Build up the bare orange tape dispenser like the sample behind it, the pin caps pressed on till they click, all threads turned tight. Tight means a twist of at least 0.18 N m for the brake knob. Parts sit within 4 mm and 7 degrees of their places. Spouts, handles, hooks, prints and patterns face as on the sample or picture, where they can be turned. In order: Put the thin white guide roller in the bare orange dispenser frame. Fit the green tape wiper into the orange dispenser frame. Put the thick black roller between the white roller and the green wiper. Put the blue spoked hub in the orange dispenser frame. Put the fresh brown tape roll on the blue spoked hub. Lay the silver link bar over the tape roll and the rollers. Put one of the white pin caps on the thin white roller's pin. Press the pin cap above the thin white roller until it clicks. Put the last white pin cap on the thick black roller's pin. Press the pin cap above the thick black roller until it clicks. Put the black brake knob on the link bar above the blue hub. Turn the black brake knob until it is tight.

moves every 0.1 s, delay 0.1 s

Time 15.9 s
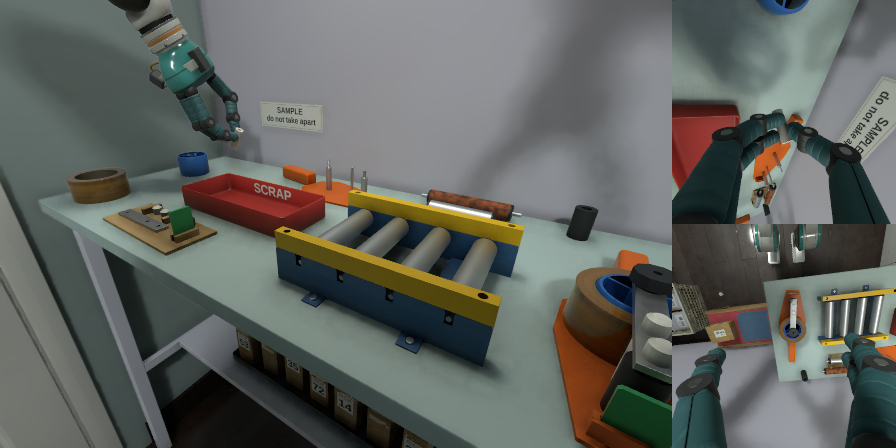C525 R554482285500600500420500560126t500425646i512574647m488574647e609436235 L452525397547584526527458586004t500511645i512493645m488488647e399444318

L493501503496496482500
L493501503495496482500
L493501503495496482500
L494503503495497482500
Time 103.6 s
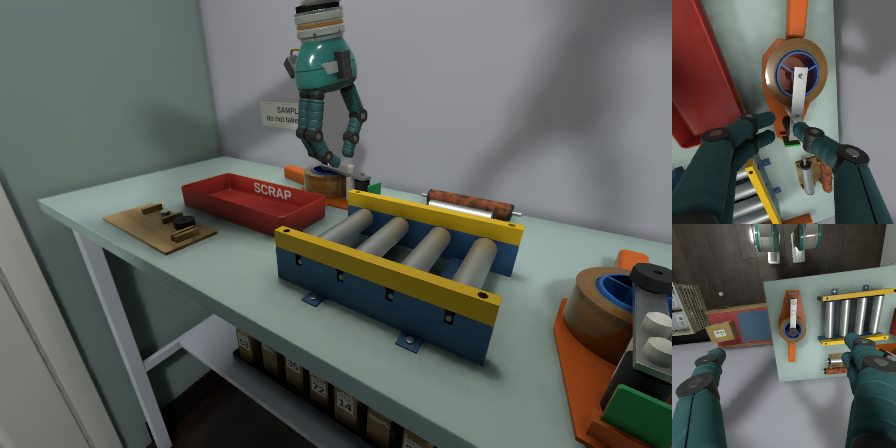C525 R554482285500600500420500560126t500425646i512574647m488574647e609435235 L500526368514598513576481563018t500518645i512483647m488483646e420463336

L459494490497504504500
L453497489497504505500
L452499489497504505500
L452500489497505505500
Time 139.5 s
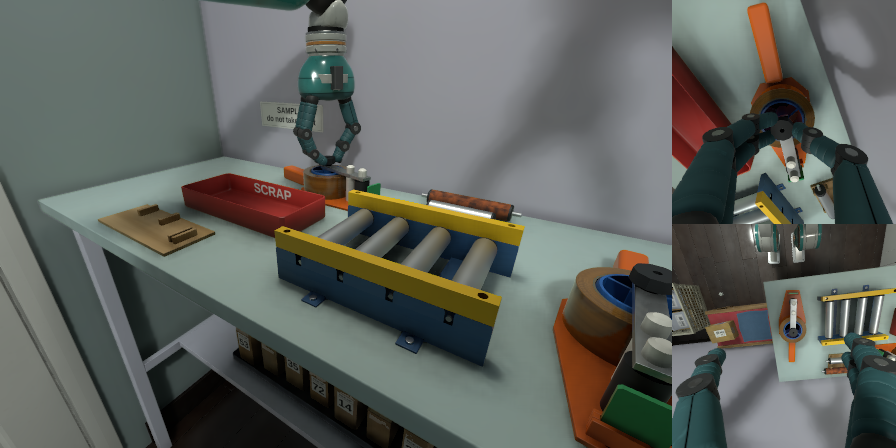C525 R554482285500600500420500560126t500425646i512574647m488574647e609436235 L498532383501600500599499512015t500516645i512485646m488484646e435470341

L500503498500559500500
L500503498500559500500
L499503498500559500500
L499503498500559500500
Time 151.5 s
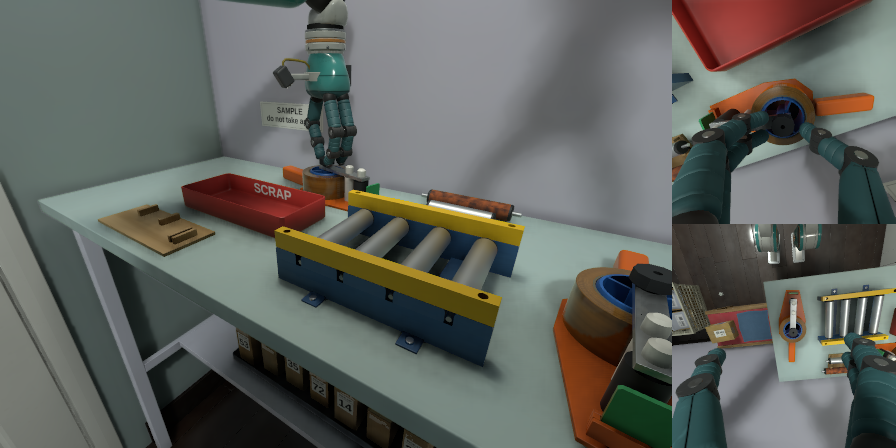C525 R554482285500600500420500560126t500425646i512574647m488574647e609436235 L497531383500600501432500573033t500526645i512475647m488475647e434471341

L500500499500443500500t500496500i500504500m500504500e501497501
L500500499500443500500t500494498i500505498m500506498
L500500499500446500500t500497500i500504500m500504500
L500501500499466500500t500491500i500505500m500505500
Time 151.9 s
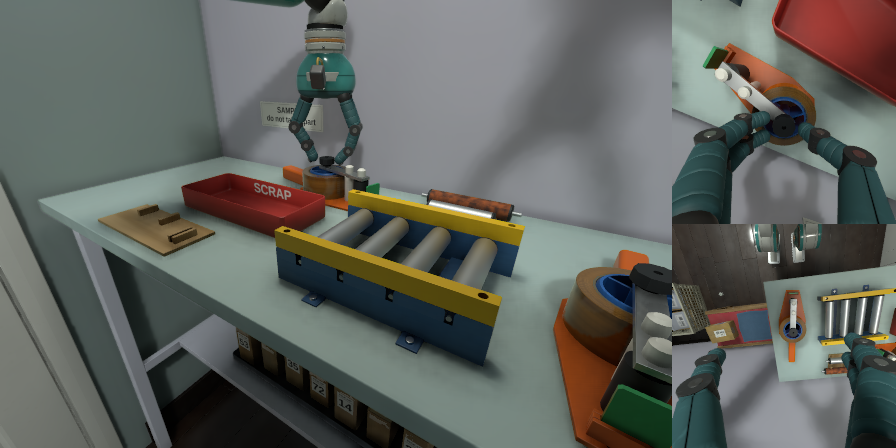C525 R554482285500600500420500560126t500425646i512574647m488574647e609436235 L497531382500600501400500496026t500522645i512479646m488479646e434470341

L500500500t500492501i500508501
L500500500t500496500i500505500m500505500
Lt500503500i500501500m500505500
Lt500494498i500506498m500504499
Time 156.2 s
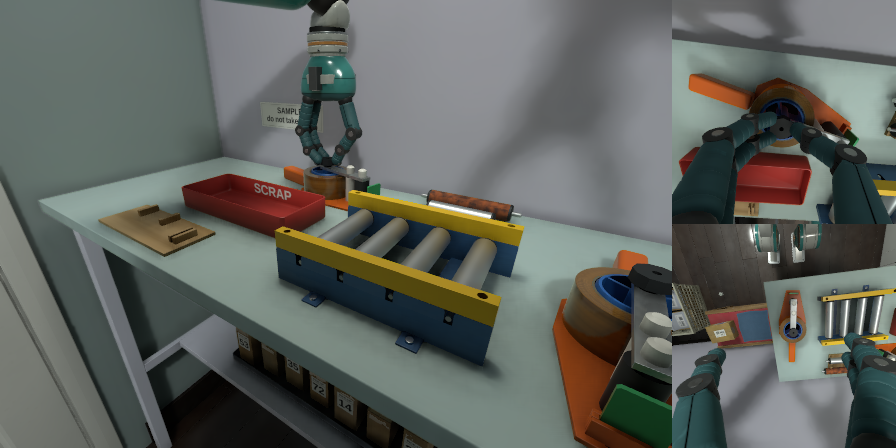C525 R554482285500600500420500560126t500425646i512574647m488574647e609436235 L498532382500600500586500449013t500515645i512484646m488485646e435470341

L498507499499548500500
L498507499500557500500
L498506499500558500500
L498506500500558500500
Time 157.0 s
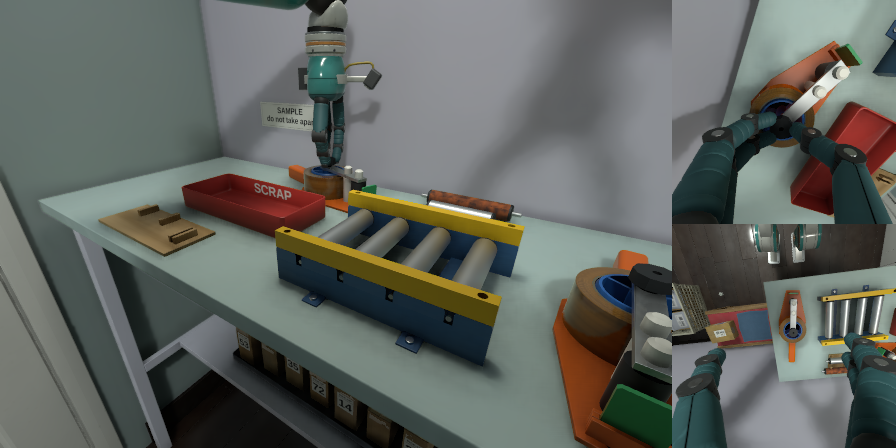C525 R554482285500600500420500560126t500425646i512574647m488574647e609436235 L497532382500600500475500403013t500515645i512484646m488485646e434469341

hold
hold
L500506500500497500500
L500506500499493500500t500478489i500519493m500516494
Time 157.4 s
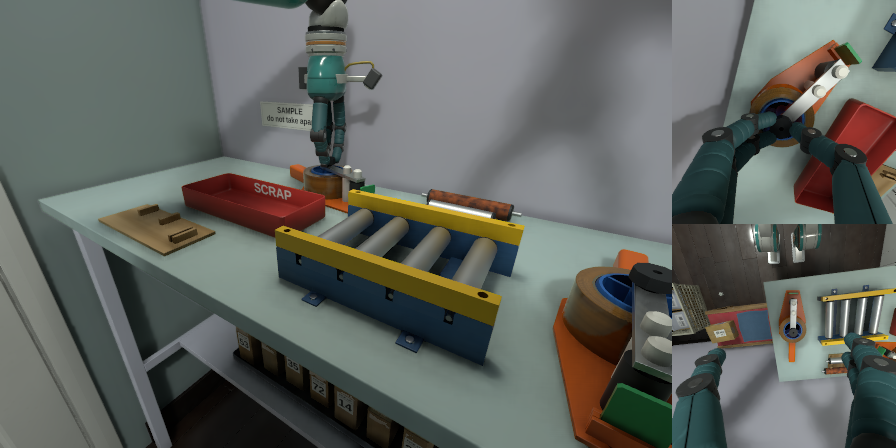C525 R554481285500600500420500560126t500425646i512574647m488574647e609436235 L497532382500600501477501403013t500515645i512484646m488485646e434469341

L499503500499495500500t500492497i500506498m500506498
L499501499t500501500i500499500m500499500
L500501499t500502500i500498500m500498500
Lt500503500i500497500m500497500
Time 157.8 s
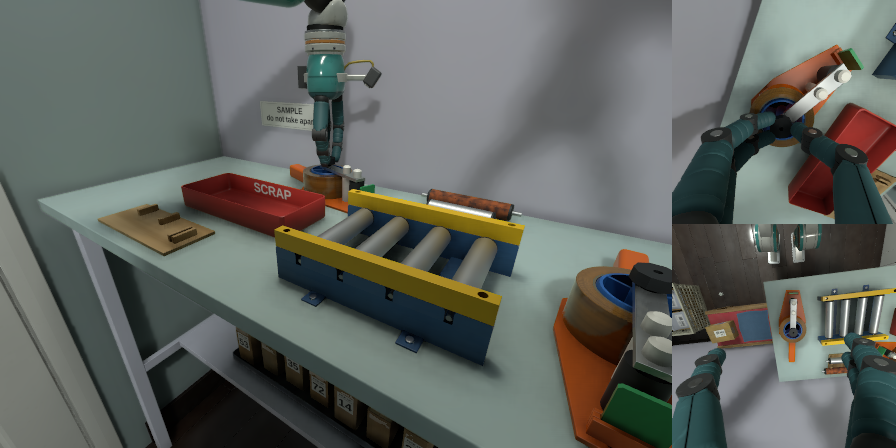C525 R554481285500600500420500560126t500425646i512574647m488574647e609435235 L497532382500600500481500402018t500517645i512482647m488483646e434469341

Lt500504500i500497500m500497500
L500501500t500507500i500494500m500493500
Li500494499m500493500
Li500496500
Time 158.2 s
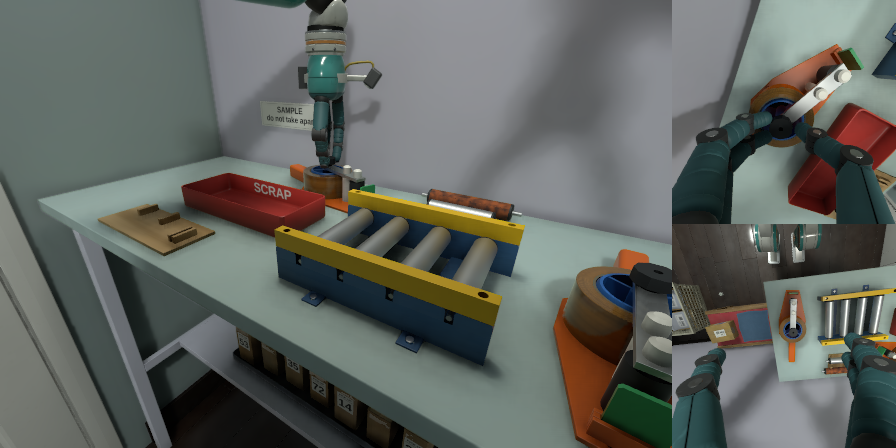C525 R554481285500600500420500560126t500425646i512574647m488574647e609435235 L497532382500600500481500402029t500523645i512477646m488477646e434469341

L499499500i500499500m500499500
L500492500
L500482499
L497473493
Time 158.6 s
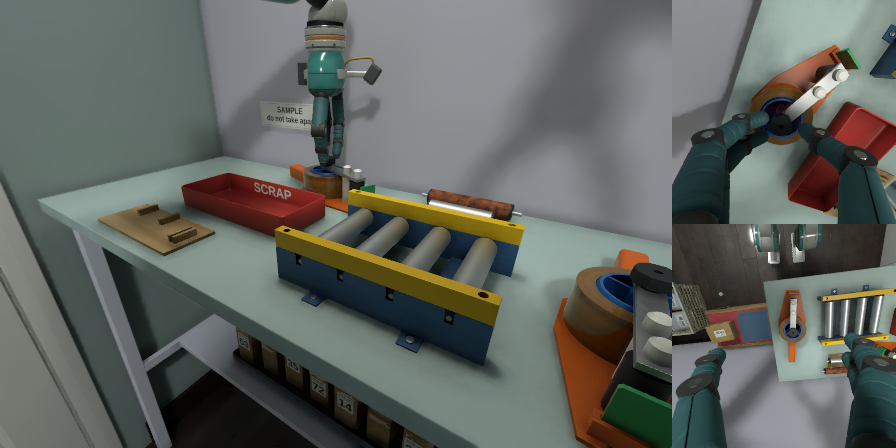C525 R554481285500600500420500560126t500425646i512574647m488574647e609435235 L497528382500600500481500402032t500524645i512476646m488476646e434468341

L494470484
L490475473
L487483463
L486488459
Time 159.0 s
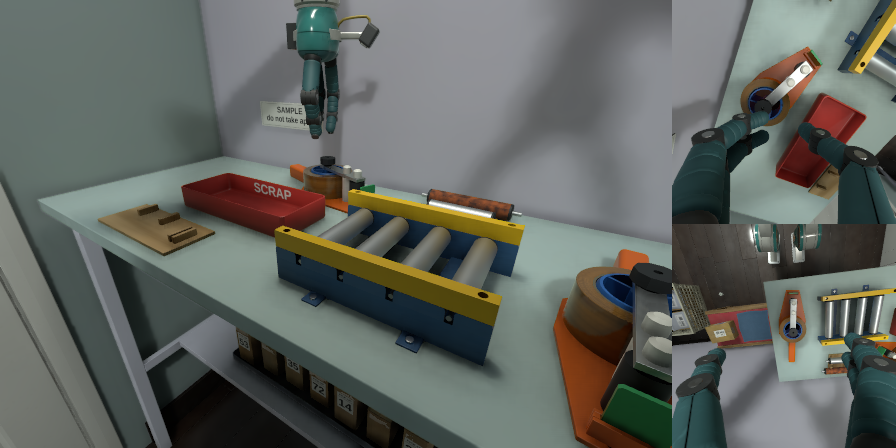C525 R554482285500600500420500560126t500425646i512574647m488574647e609435235 L492517368500600500481500402032t500524645i512476646m488476646e425461338

L487489461
L489491469
L492494479
L497497489
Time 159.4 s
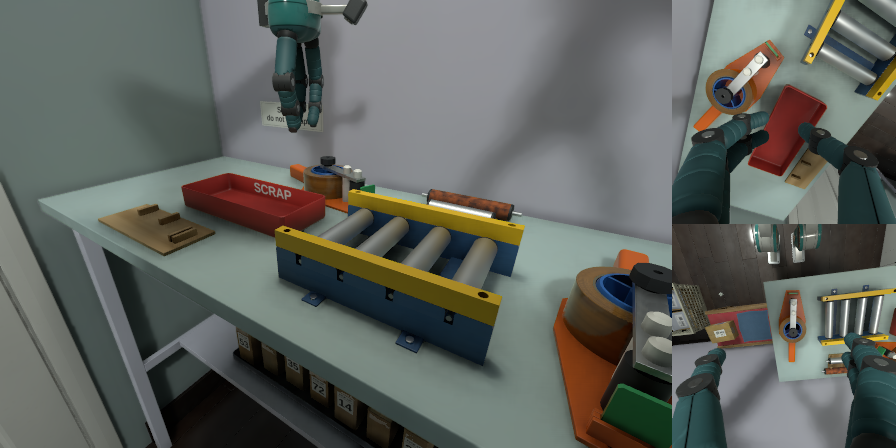C525 R554481285500600500420500560126t500425646i512574647m488574647e609436235 L488514357500600500481500402032t500524645i512476646m488476646e416456334

hold
hold
hold
hold
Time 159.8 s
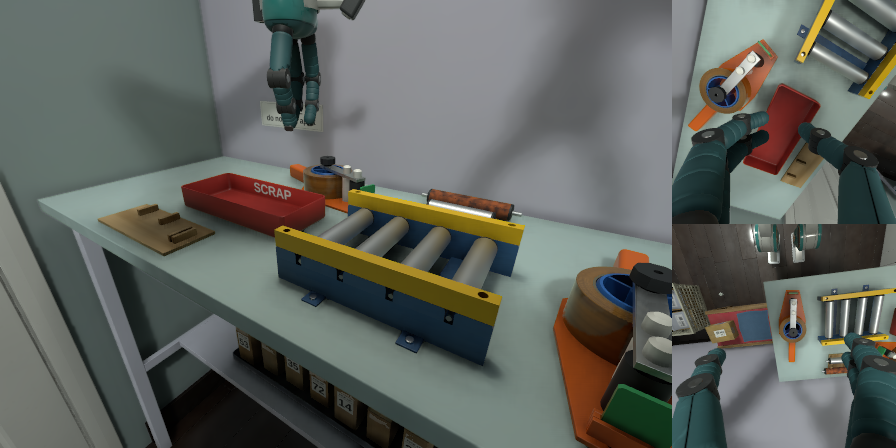C525 R554481285500600500420500560126t500425646i512574647m488574647e609435235 L488513356500600499481499402032t500524645i512476646m488476646e416456334

hold
hold
hold
hold
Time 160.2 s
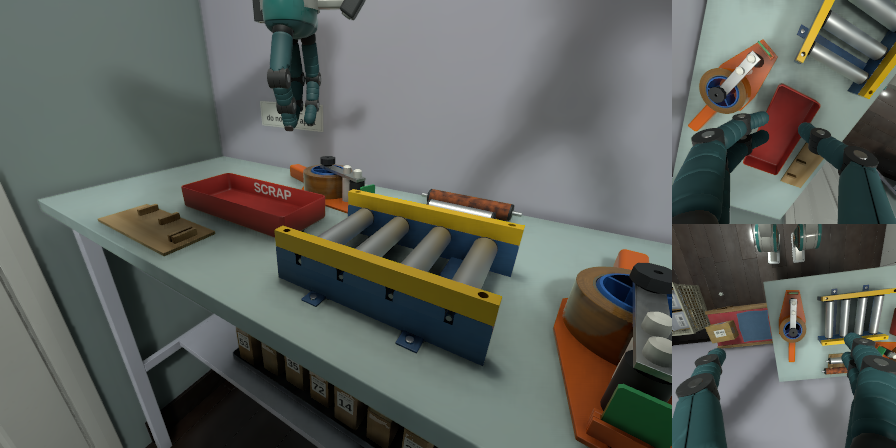C525 R554481285500600500420500560126t500425646i512574647m488574647e609435235 L488513356500600499481499402032t500524645i512476646m488476646e416456334

hold
hold
hold
hold
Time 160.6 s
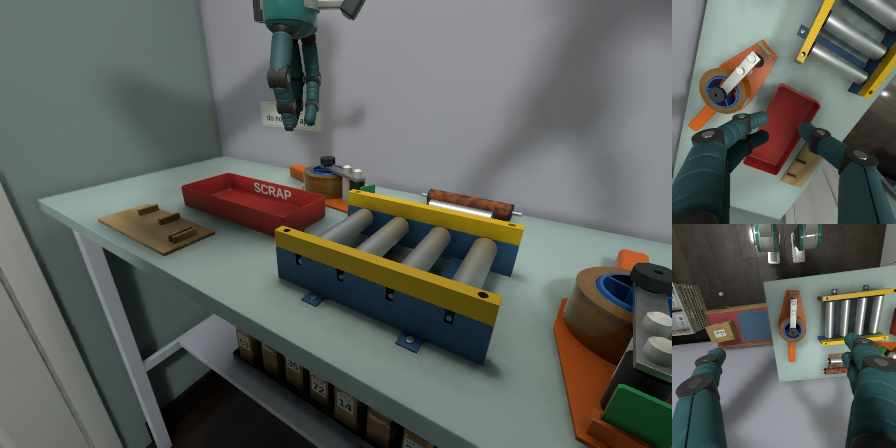C525 R554481285500600500420500560126t500425646i512574647m488574647e609435235 L488513356500600499481499402032t500524645i512476646m488476646e416456334

done
